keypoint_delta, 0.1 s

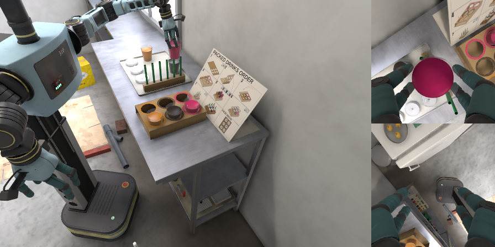R -328 510 285, 0 100 0, -100 0 5, 84, tips 18 -50 132, 19 50 131, -19 50 131, -19 -50 131. L -57 531 1169, 24 97 -2, -10 1 -100, 64, tips 19 40 131, 19 -41 131, -19 -41 131, -19 39 131. Base. Camera 1698, 1 70 71, 100 -1 0

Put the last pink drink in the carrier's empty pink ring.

R500500500500500500500500500i500500500m500500500r500500500 L518500431492499508505500476t500495500i500512499m500511499r500488499 B500500500
